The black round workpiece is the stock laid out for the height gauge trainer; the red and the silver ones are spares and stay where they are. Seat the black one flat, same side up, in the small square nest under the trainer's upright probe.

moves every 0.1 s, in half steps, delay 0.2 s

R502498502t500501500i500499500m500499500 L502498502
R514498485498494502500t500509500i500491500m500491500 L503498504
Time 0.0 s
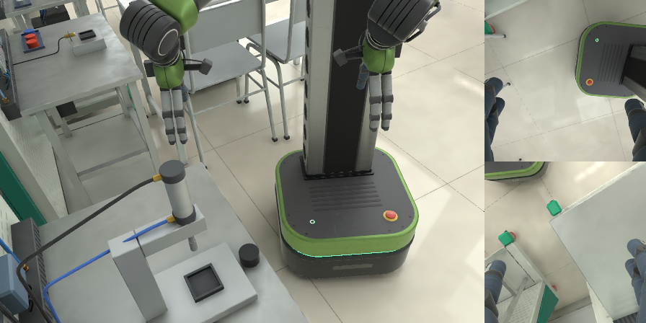C543 R456625421500600500503500400126t500425646i512574647m488574647e506548471 L556625421500600500497500600126t500575645i512426647m488426647e609546467

R530498462497486507500t500512500i500488500m500488500 L505498507498500502500
R549496434494476511500t500511499i500489499m500489499 L510496512496500503500
R565494411493468516500t500510499i500490499m500490499 L513496516496500503500
R575492397491464518500t500511500i500489500m500489500 L515494518496500503500
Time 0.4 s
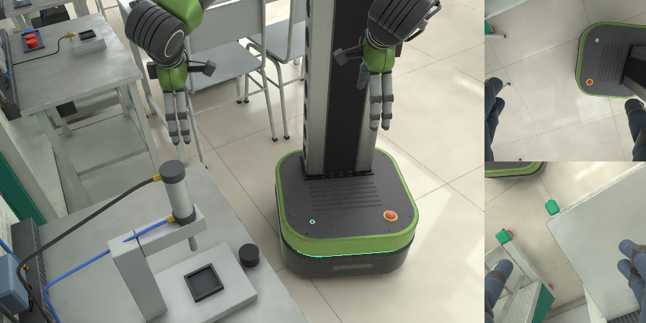C543 R458625417498600499507499400111t500435646i512563647m488563647e506548471 L556625421500600500497500600126t500575645i512426647m488426647e610546468

R578492392491460518500t500512500i500488500m500488500 L515492518496500503500
R580492390489460518500t500512500i500488500m500488500 L515492518495500505500
R580492390489460518500t500509500i500493500m500493500 L515490518
R580494390489460518500t500503500i500497500m500497500 L516492520495500505500
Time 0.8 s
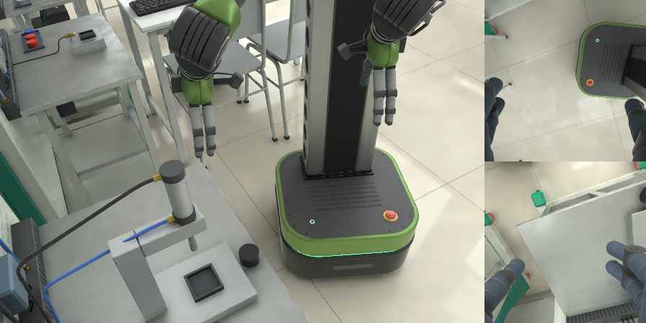C543 R469624401489599494527497404084t500449645i512550647m488550647e508547467 L558624424498600498497502600126t500575645i512426647m488426647e613547472

R580492390489460518500t500508500i500493500m500493500 L516490520
R578492390491460518500t500517498i500486499m500486499 L516490520494500503500
R578492392491460518500t500499500i500499500m500499500 L516488520496500503500
R573494399491464518500t500494500i500505500m500505500 L515490518496500503500
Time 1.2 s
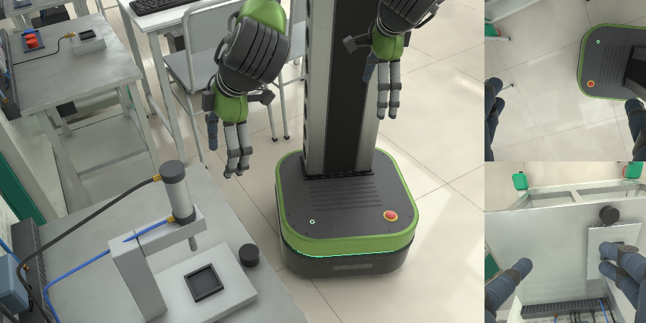C543 R482623382481597485549496413067t500458645i512542647m488542647e511546459 L560623426496600495497505600126t500575645i512426647m488426647e617548476

R564496413492468514500 L513490516496500503500
R546496439494478509500
R525496467495486505500i500501500m500501500 L505496507498500502500
hold
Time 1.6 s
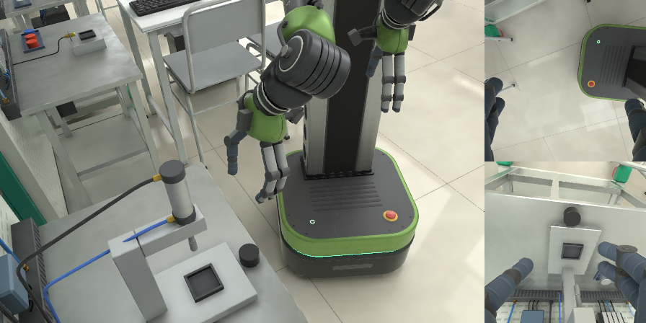C543 R493623366475594477565498424070t500456645i512543646m488543646e515542448 L563621429494600493497507600126t500575645i512426647m488426647e620549480

hold
R500498502500500500500
hold
hold
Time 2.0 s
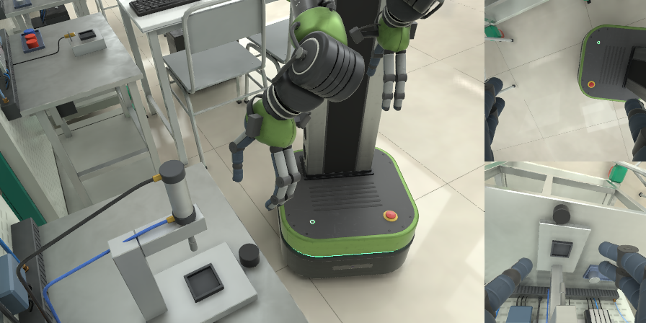C543 R495622363475593474568498427071t500455645i512544646m488544646e517541446 L563621429494600492497507600126t500575645i512426647m488426647e621549482

R502500502
R500508502e500508498 L500508502e498508498
R500522502e500522498 L500522502e498522498
R500538502e500538498 L500540502e498540498
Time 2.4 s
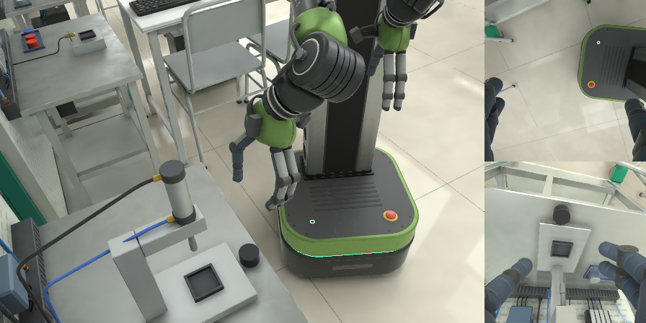C543 R495623363475593475568498427071t500455645i512544646m488544646e517541445 L563621429494600493497507600126t500575645i512426647m488426647e621549482

R500554502e501548496 L500554502e498550498
R500564502e501552494 L500564502e497554496
R502562502e501552494 L500562502e498556498
R502556502e501554496 L500558502e498556498
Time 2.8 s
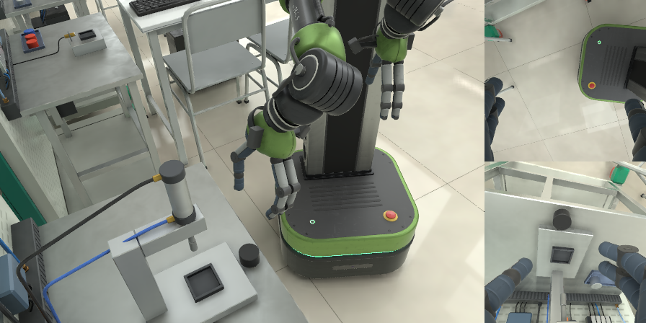C543 R495630363475593475568498427071t500455645i512544646m488544646e517546445 L563628429494600493497507600126t500575645i512426647m488426647e621554482

R502554502e500554498 L500556502e500556498
R500552502e500556498 L500554502e500556498
R500556502e500554498 L500556502e500556498
R500554502e500554498 L500554502e500556498
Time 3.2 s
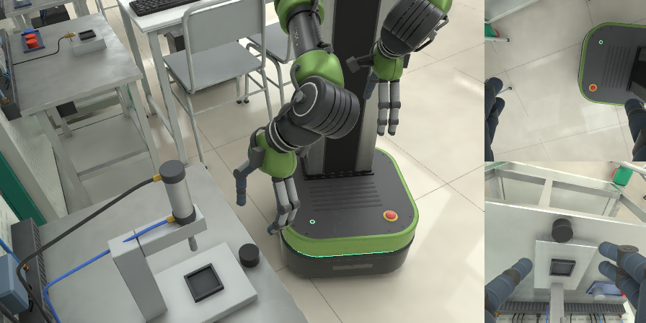C543 R495639363475593474568498427071t500455645i512544646m488544646e517555445 L563638429494600493497507600126t500575645i512426647m488426647e621563481

R500554502e500554498 L500554502e500556498
R500548502e500556500 L500548502e500556500
R500536502e499554504 L502538502e500552502
R500520502e501538504 Le500536500
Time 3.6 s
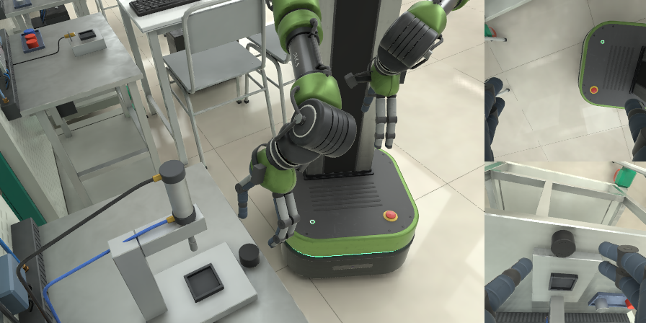C543 R495649363475593475568498427071t500455645i512544646m488544646e517564445 L563647429494600492497507600126t500575645i512426647m488426647e621572481

hold
L500502502
hold
hold
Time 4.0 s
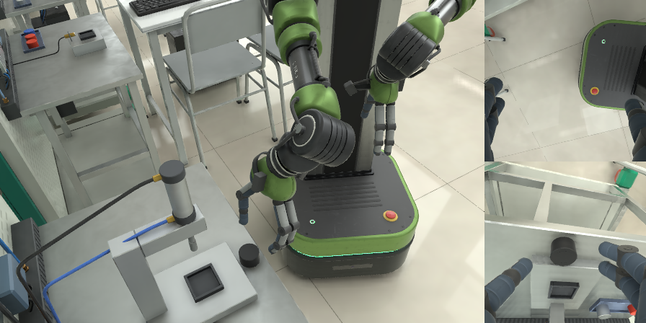C543 R495652363475593474568498427071t500455645i512544646m488544646e517571446 L563651429494600492497507600126t500575645i512426647m488426647e621579482

hold
R493510497495500505500t500505500i500495500m500495500
R489520494490500510500
R482532489486500515500t500505500i500495500m500495500
R479536487485500517500t500505500i500495500m500495500
R481536487485500517500t500505500i500495500m500495500
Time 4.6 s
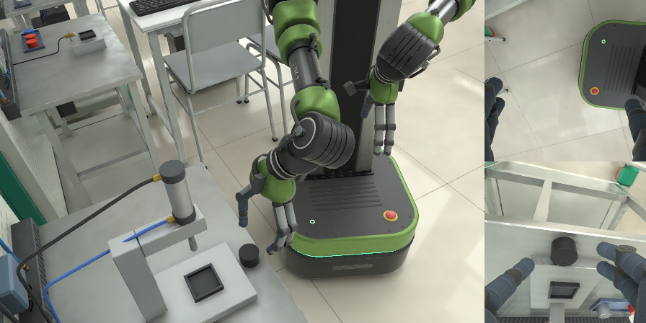C543 R494654362473592473568498427065t500459645i512541646m488541646e517571445 L563651429494600492497507600126t500575645i512426647m488426647e621579482

R484532489484500515500t500505500i500495500m500495500
R488524492488500512500t500505500i500495500m500495500
R493516493492500510500t500505500i500495500m500495500
R495508497495500505500t500505500i500495500m500495500
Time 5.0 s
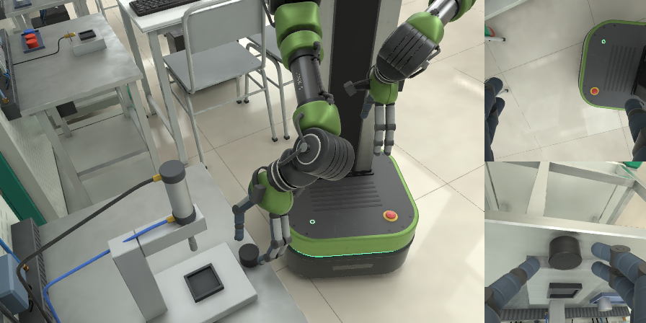C543 R491660360465587465568499427054t500464645i512535646m488535646e518569442 L563651429494600492497507600126t500575645i512426647m488426647e621579482

R498504500t500505500i500495500m500495500
Rt500505500i500495500m500495500
Rt500505500i500495500m500495500
Rt500505500i500495500m500495500
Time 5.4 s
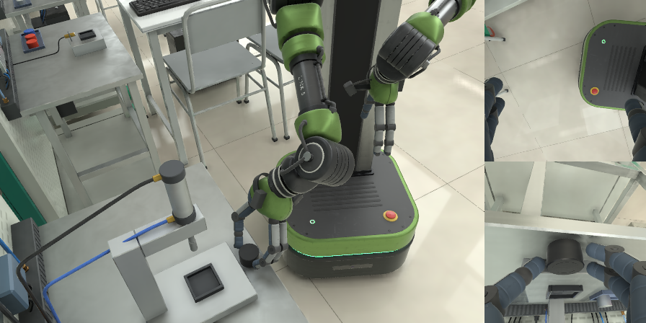C543 R490662358461584462568499427042t500470645i512530647m488530647e518568439 L563651429494600492497507600126t500575645i512426647m488426647e621579482

Rt500505500i500495500m500495500
Rt500502500i500499500m500499500
Rt500504499i500497499m500497499
hold
Rt500506498i500495499m500495499
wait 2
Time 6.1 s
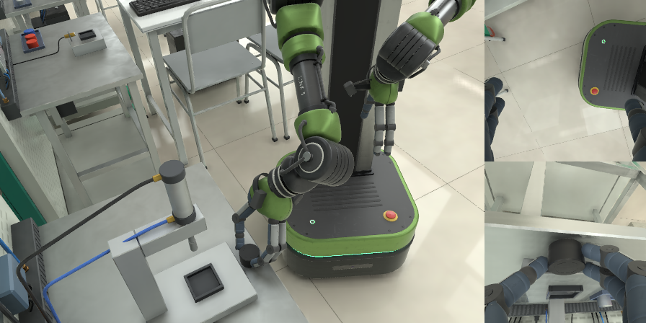C543 R490662359461584462568498427034t500475645i512526647m488526647e518568440 L563651429494600493497507600126t500575645i512426647m488426647e621579482

hold
hold
R500496502
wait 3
R501480504
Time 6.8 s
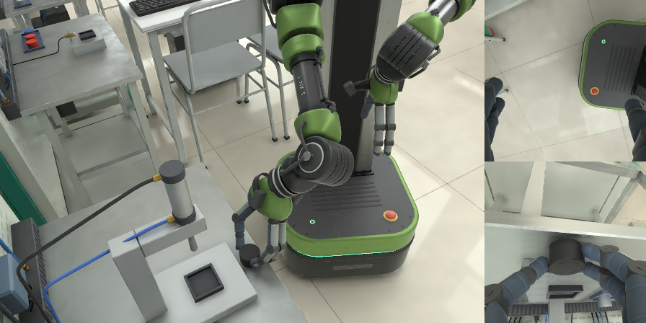C543 R490662358461584462568498427033t500475645i512526647m488526647e518568440 L563651429494600493497507600126t500575645i512426647m488426647e621579482

R501460504
R501446504
R500444502
R500458502
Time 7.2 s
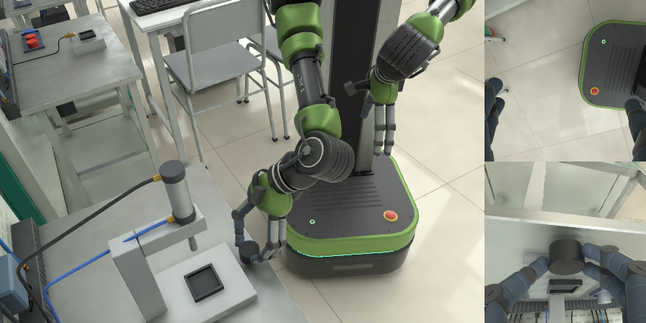C543 R490659359461584462568498427033t500475645i512526647m488526647e518569442 L563651429494600493497507600126t500575645i512426647m488426647e621579482

hold
hold
hold
hold
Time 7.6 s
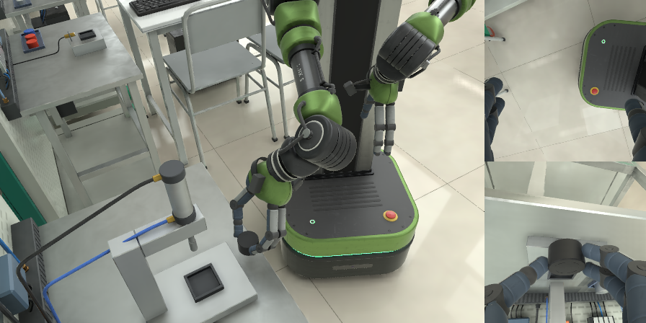C543 R490652359461584462568498427033t500475645i512526647m488526647e518572447 L563651429494600492497507600126t500575645i512426647m488426647e621579482

R486492492498494502500
R466486482496488503500
R439486464495478505500
R418492452493472505500
R415500446493470505500
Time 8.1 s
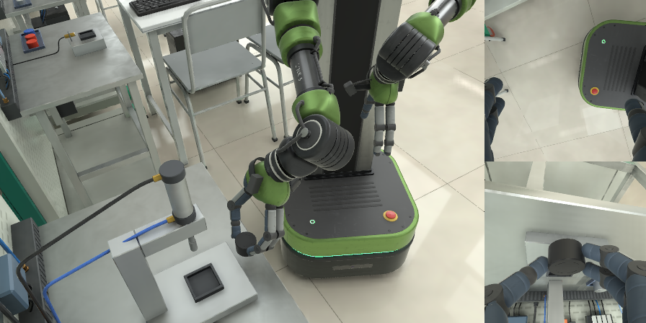C543 R488652357462583460570498429033t500475645i512526647m488526647e517572447 L563651429494600492497507600126t500575645i512426647m488426647e621579482

R422506449493472505500
R440510460495478505500
R458508471496484503500
R477506484498490502500
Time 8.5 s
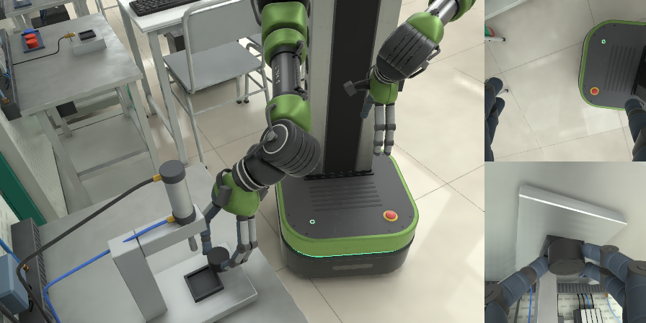C543 R475651349466581452580498441033t500475645i512526647m488526647e512570444 L563651429494600492497507600126t500575645i512426647m488426647e621579482

hold
R498498498
hold
hold
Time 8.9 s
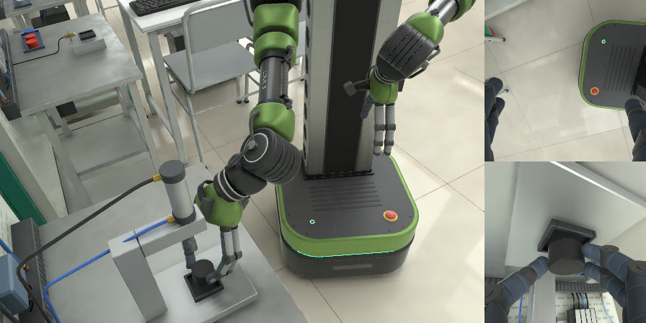C543 R469653345469580449585499447033t500475645i512526647m488526647e510569441 L563651429494600492497507600126t500575645i512426647m488426647e621579482

R500500500497500496500
R497504496497500492500
R496508499496500489500
R496510499495500485500
R496512503497500482500
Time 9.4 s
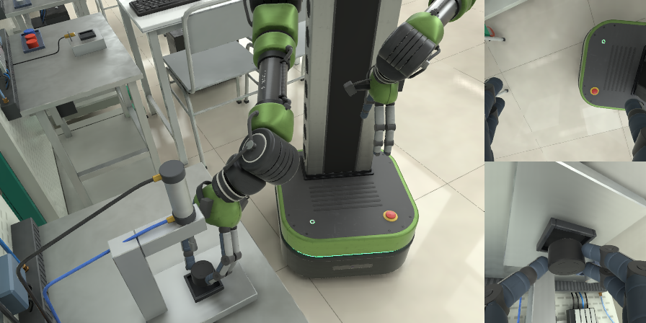C543 R469653344470580448585497447033t500475645i512526647m488526647e510569441 L563651429494600493497507600126t500575645i512426647m488426647e621579482

R496512503497498482500
hold
hold
Rt500504500
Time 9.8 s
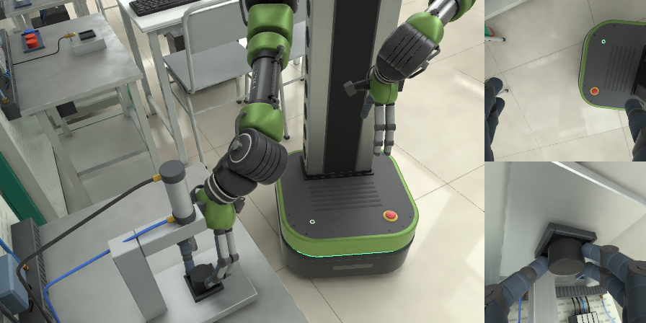C543 R468655344478581446584488447033t500475645i512526647m488526647e508569441 L563651429494600492497507600126t500575645i512426647m488426647e621579482

R502500502500500498500
hold
hold
R500502502
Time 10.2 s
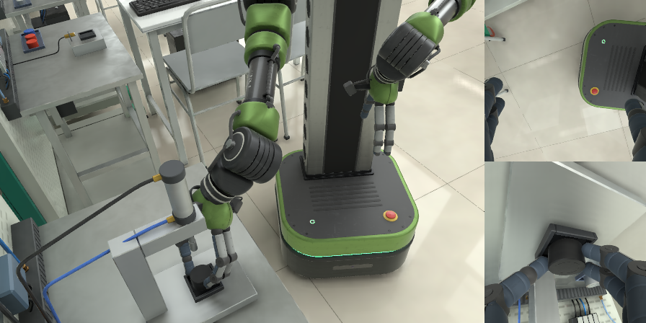C543 R468655344480581445584486448034t500475645i512526647m488526647e507569442 L563651429494600492497507600126t500575645i512426647m488426647e621579482

Rt500502499i500498499m500498499
R500500502t500499500i500500501m500500501
Rt500498500i500502500m500502500
R503496504t500497500i500503500m500503500
R505488507t500495500i500504499m500503499
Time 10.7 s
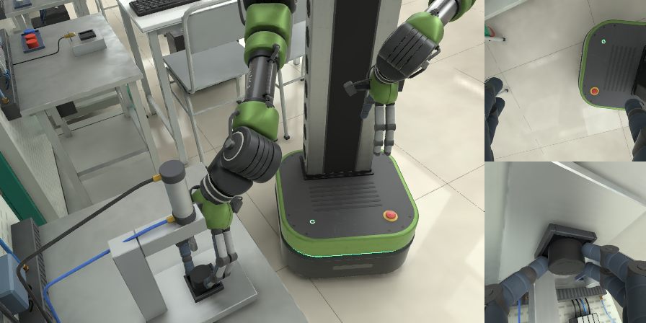C543 R468655344480581445584485448034t500474645i512526647m488526647e507569442 L563651429494600492497507600126t500575645i512426647m488426647e621579482

R509476517t500490500i500507499m500507499
R517460529t500484500i500514500m500514500
R529446546t500485500i500514500m500514500
R539440560t500491500
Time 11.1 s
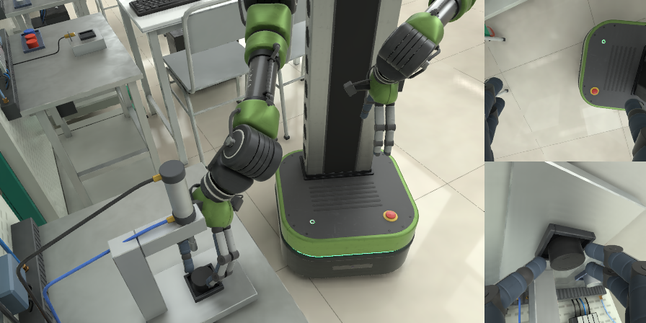C543 R469654345481582446584485448044t500469645i512531647m488530647e508570444 L563651429494600493497507600126t500575645i512426647m488426647e621579482

R545442571t500496500i500504500
R540456566
R526474544
hold
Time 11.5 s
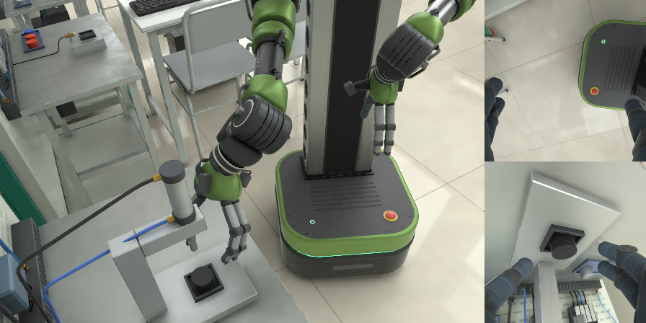C543 R474646353481582445584485448071t500455645i512543647m488543647e511575457 L563651429494600493497507600126t500575645i512426647m488426647e621579482

R503496508
hold
hold
hold
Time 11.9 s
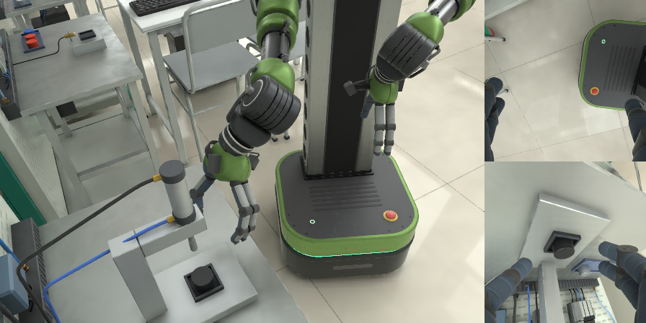C543 R477642359481582445584485448071t500455645i512544647m488544647e513577464 L563651429494600492497507600126t500575645i512426647m488426647e621579482

hold
hold
hold
hold
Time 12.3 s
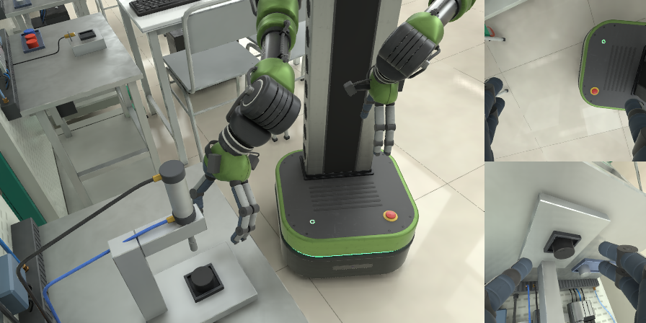C543 R477642359481582445584485448071t500455645i512544647m488544647e513577464 L563651429494600492497507600126t500575645i512426647m488426647e621579482

hold
hold
hold
hold
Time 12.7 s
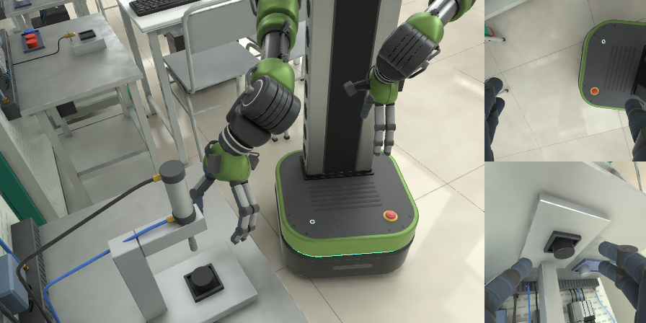C543 R477642359481582445584485448071t500455645i512544647m488544647e513577464 L563651429494600493497507600126t500575645i512426647m488426647e621579482

done
